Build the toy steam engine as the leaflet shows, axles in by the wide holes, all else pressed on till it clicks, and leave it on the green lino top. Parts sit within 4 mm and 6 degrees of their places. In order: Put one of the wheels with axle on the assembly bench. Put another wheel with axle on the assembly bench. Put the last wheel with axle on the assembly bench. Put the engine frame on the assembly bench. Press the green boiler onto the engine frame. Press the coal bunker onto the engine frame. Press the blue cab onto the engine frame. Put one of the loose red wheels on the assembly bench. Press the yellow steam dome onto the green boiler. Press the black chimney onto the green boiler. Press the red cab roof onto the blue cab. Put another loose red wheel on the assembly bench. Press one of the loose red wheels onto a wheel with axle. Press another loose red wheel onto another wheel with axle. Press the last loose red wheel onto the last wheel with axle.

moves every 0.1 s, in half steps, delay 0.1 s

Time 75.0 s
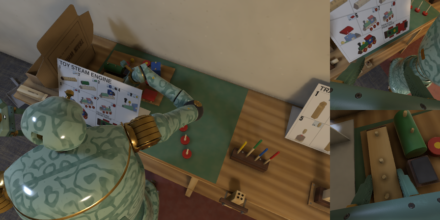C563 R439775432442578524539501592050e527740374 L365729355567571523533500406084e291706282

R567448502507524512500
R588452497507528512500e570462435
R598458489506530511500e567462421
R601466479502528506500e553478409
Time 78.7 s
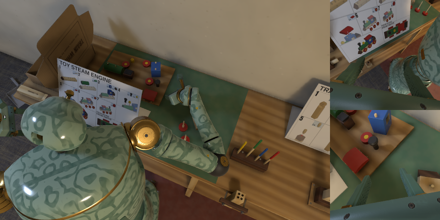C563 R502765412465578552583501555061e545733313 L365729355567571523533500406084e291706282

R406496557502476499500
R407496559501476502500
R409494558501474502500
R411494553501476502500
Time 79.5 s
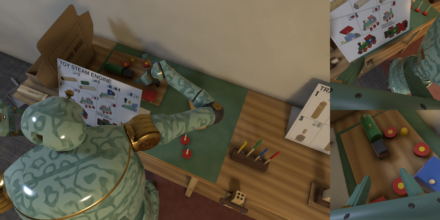C563 R464764436449578536559501581061e544724363 L365729355567571523533500406084e290706282

R417496551500478500500e425546573
R409496554500476500500e413540576
R410494551501478502500
R421494545503480501500
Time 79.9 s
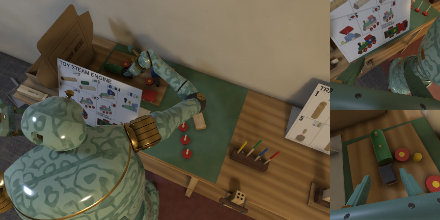C563 R446764447444578527545501589061e529732379 L365729355567571523533500406084e291706282

R442494533503484501500
R463496520500490500500
R480498510
hold
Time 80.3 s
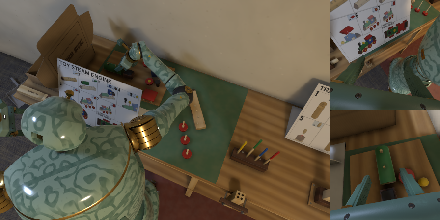C563 R435763453442578522536501593061e516734389 L365729355567571523533500406084e291706282

hold
R491514504
R479532508
R470544511
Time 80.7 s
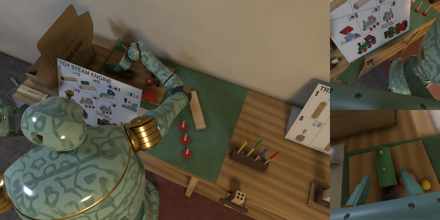C563 R434765454442578522536501593061e514734390 L365729355567571523533500406084e291706282

R467546510501500502500
R475538507
R485528506
R493514503502500499500
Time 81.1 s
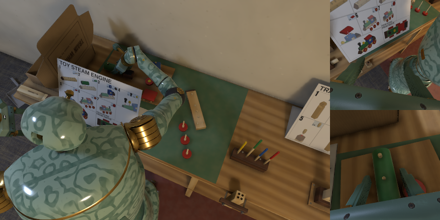C563 R428775456441578522536501593061e507739390 L365729355567571523533500406084e291706282

hold
R499500498
R500500500500500500460
R500498500500500500460
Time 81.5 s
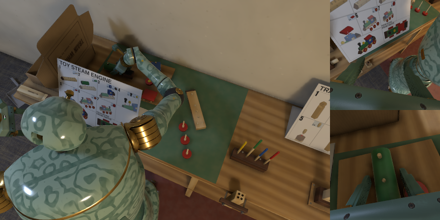C563 R427776456441578522536500593061e506740390 L365729355567571523533500406084e291706282

R500498500500500500460
R502498499500500500490
R501498497500500500490
R499498498500500500490
R500498500
hold
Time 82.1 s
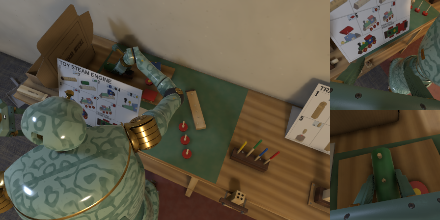C563 R427776456441578522536501593043e506740390 L365729355567571523533500406084e291706282

hold
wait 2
R504476499501502502500
R511454494502504506500
R533440485504510511500e545498477
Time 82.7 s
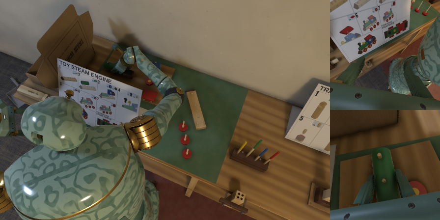C563 R427773457441577523537500593043e507739390 L365729355567570523533500406084e291706282

R555436475507520519500
R575438467509526518500
R586446461508526516500
R590458455507526512500
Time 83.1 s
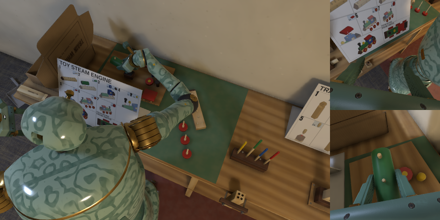C563 R441759451437568537551500586043e521738382 L365729355567570523533500406084e291706282

R593468452503528507500e585470419
R596478449501526502500e573470415
R597488446497526499500e558482410
R599498446494526496500e541498405
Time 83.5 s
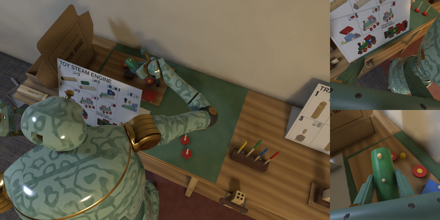C563 R461753440443564551567500574043e540732364 L365729355567570523533500406084e291706282

R601506445493526494500
R601510445493526492500
R603514444491526493500
R600518443491528493500
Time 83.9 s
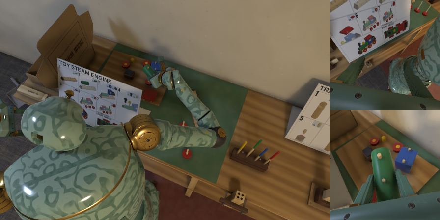C563 R482754428456569558580501560043e546734342 L365729355567570523533500406084e291706282

R600522441491530493500
R599528439490530495500
R596532438490532495500
R587538442492534497500
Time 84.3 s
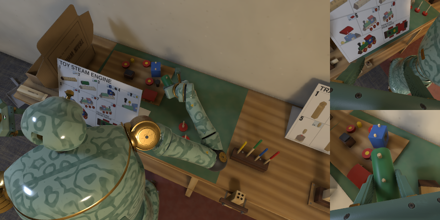C563 R504759415472574561591501541043e545736319 L365729355567570523533500406084e291706282

R576540446492532497500
R557534459493524498500
R537524473496516500500
R518514487497510499500
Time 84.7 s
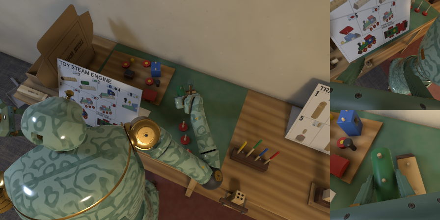C563 R518766405485577562597501522043e539737302 L365729355567570523533500406084e291706282

hold
hold
hold
R516500503
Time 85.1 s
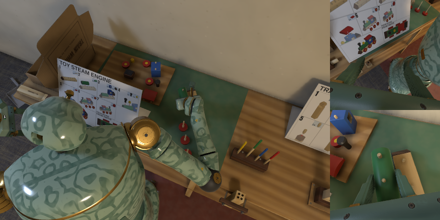C563 R519767404488578561598500519043e538737300 L365729355567571523533500406084e291706282

R534502504
R543504507
R546504508
R541504508
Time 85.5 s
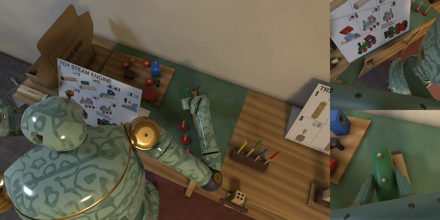C563 R527768405487578561598501520043e539736300 L365729355567571523533500406084e291706282

R532504505
R516502503
R504504500
R500506500
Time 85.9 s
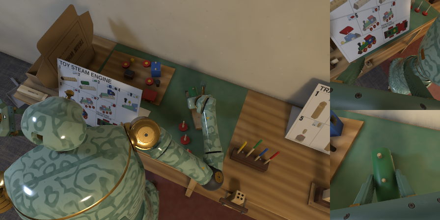C563 R532769407487578561598500519043e539735301 L365729355567571523533500406084e291706282

R499506498
R499508498
R499510498
hold
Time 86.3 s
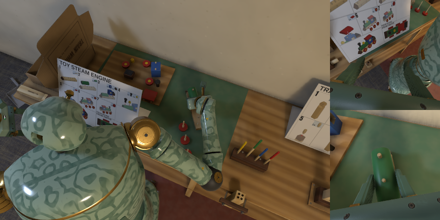C563 R532770406488578561598500519043e539736301 L365729355567571523533500406084e291706282

hold
hold
R500508500
R500516500
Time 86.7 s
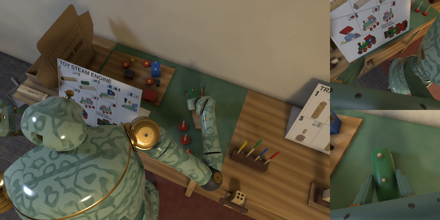C563 R532771406488578562598500519043e539736301 L365729355567571523533500406084e291706282

R501522497
R501530497
R499530498
R499528498
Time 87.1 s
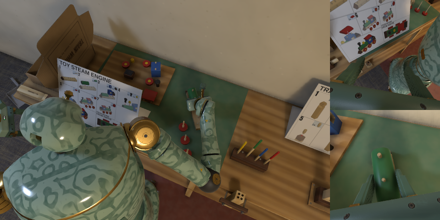C563 R532772407488576564598499519043e537737300 L365729355567570524533500406084e291706282

R499520498
R499510498
R499504498
R500498500496500501512
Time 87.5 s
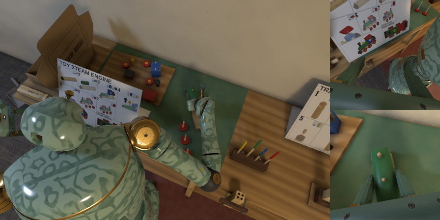C563 R532772407488577563598500519043e538737300 L365729355567570523533500406084e291706282

hold
hold
hold
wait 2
R502480489500496500500
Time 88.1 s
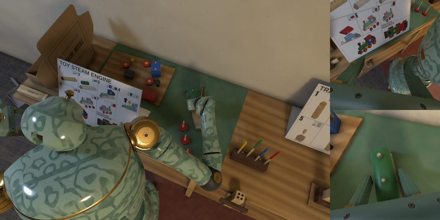C563 R532772407487578562598500519055e538737301 L365729355567571523533500406084e291706282

R499460481502490499500
R485446484503482501500
R467440493503474501500
R442458516503468501500
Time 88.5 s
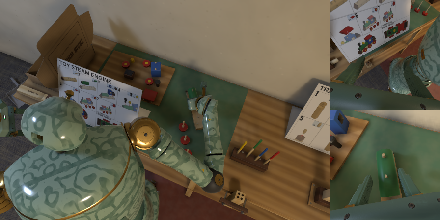C563 R531764404483577561596500527055e540732298 L365729355567570523533500406084e291706282

R419484539503468501500
R408498552503468501500
R405500555503468501500
R406502552503468501500
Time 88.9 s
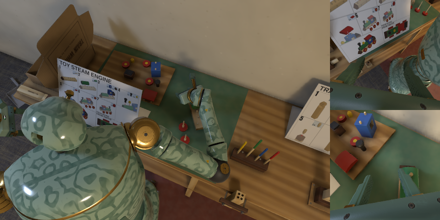C563 R517759409470576557589500546055e546730310 L365729355567571523533500406084e291706282

R406502552503468501500
R407502554501468504500
R407502554501468504500
R406502552503470503500
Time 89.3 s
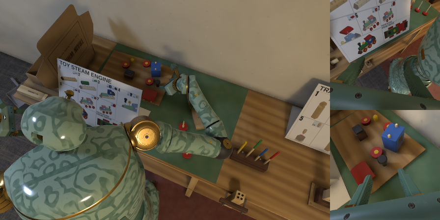C563 R494760422454575548573501569055e550729332 L365729355567571523533500406084e291706282

R408500552503470503500
R419500546503472503500e488464599
R433500538503476501500e486462582
R440500533503480501500e479468574
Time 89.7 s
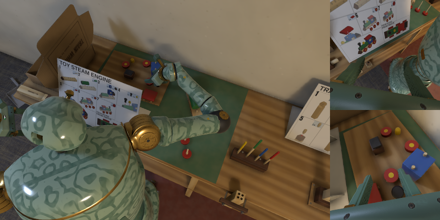C563 R474761433443574537555501584055e549721355 L365729355567571523533500406084e291706282

R446500533501482504500e471504558
R450500532501484504500e460542547
R447500531501484502500
R452500527503484501500
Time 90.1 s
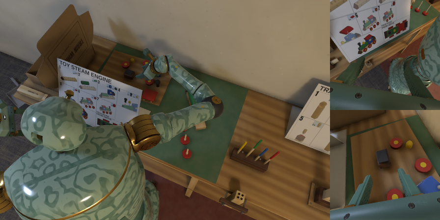C563 R462761440438573528543501590055e542721369 L365729355567571523533500406084e291706282

R464500518503488501500
R482500509501494502500
R494498502
hold
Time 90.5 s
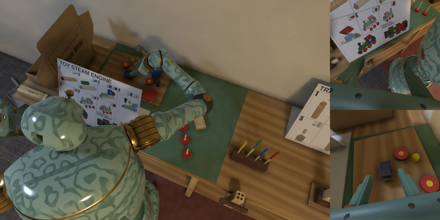C563 R455762445435572523534501594055e535727376 L365729355567571523533500406084e291706282

hold
R490514502500502500500
R479530506500506500500
R469542509500506500500
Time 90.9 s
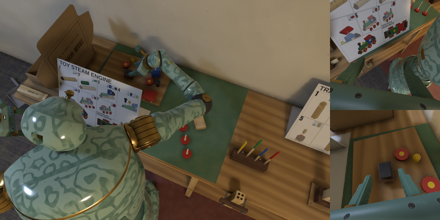C563 R453764445435572524535501594055e534728376 L365729355567571523533500406084e291706282

R467544510502506499500
R471538509
R481526505
R493514503
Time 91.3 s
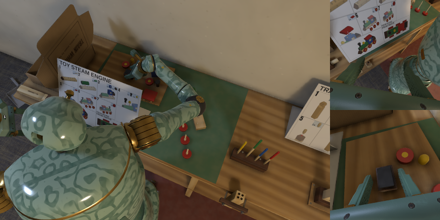C563 R447773447436572526538501592055e529735377 L365729355567571523533500406084e290706282

hold
hold
R500498500500502500460
R500498500500502500460
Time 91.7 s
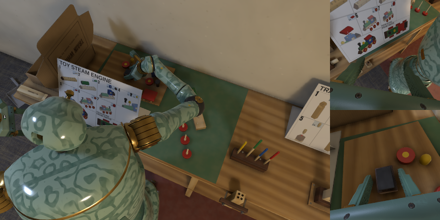C563 R446774447436572527539500592055e527736378 L365729355567571523533500406084e290706282

R500498500500500500460
R502498499500500500490
R500498500500500500490
R499498498500500500490
hold
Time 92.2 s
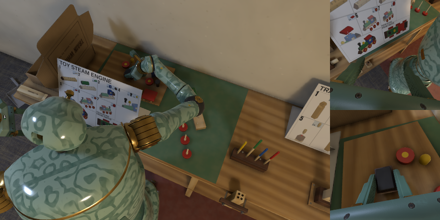C563 R446774448436572527539501592037e527736378 L365729355567571523533500406084e290706282

hold
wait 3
R503480497501498502500
R507462491502496506500
R515462477506492515500
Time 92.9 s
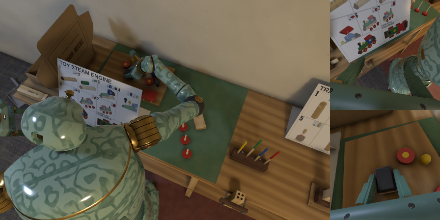C563 R446772447436572527539501592037e528735378 L365729355567571523533500406084e290707282

R526470462509488524500
R547472448510484526500e553490435
R563470436507482525500e555486424
R573472432505482519500e552478423
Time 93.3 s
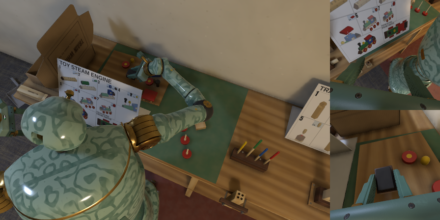C563 R452765440424560525531500595037e537732368 L365729355567570523533500406084e291706282

R579474432502482510500e543480426
R583478432499484503500
R585480432499486498500
R586480433498486494500
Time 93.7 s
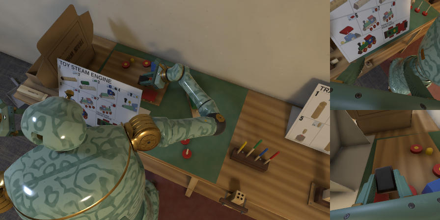C563 R469759425416552516519500598037e547728351 L365729355567570523533500406084e291706282

R589482435498486488500
R591486436497488486500
R591488436497488486500
R591492436497488486500
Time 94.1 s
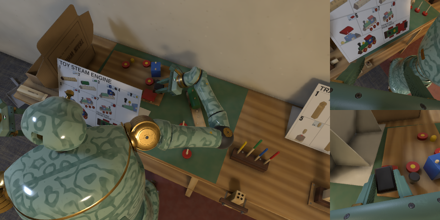C563 R489755411419558509511500599037e551725336 L365729355567570523533500406084e291706282

R593498435496486484500
R594502437497486486500e505478456
R594508437500484487500e498492456
R593520435500482487500e495502463
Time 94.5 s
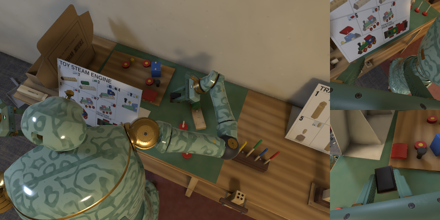C563 R509753397425566501501500600037e553719324 L365729355567570523533500406084e291706282

R591528436498482488500e496500472
R583536441497482493500e500492483
R573542449498482494500e503486490
R554538461499486496500e502490493
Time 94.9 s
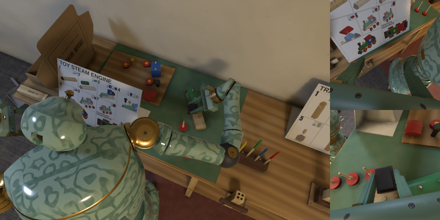C563 R528759384430571492488500599037e552719318 L365729355567570523533500406084e291706282

R535528474499490496500e501494497
R517516487499494498500
hold
R501500497
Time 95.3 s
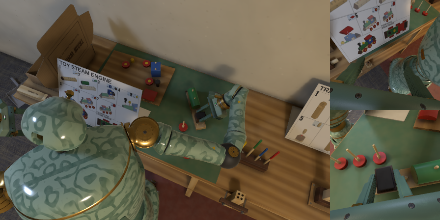C563 R536765379432572486480500598037e553718317 L365729355567571523533500406084e290707282

hold
hold
R501500491
R502502482
